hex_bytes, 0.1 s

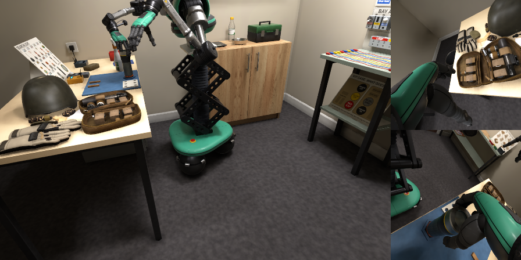R -461 292 1484, 0 100 -1, 69 0 -72, 66, tips 15 6 124, 23 87 125, 6 87 126, -10 40 65, -21 39 59. L -239 176 1047, 0 100 -1, 69 1 73, 96, tips 15 12 123, 21 -106 124, 4 -106 125, -12 -107 122, -28 -104 102. Base. Camera 1207, -3 51 86, 100 5 0

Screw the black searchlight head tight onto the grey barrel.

7F07FC80A7F97F85704E7800800800800800800800800800800800800800800800800800800800800800000800800800800800800800800800800800800800800800800800800
